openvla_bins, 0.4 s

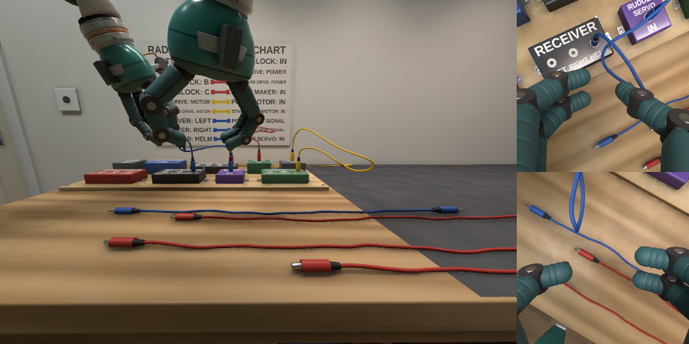R -75 -38 241, -26 81 52, 84 -8 54, 50, tips 0 -34 131, 12 33 132, -12 33 132. L -185 -74 346, 27 82 50, 87 0 -49, 22, tips 0 20 146, 12 -19 146, -12 -19 147. Base. Head 0 13. Camera 125, 0 -98 -22

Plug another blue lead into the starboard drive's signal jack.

128 114 124 128 128 128 102 128 128 128 128 128 128 128 128 128 128 128 128 128 128 128 44 128 128 128 128 128 128 128 128 128 128 128 128 128 128
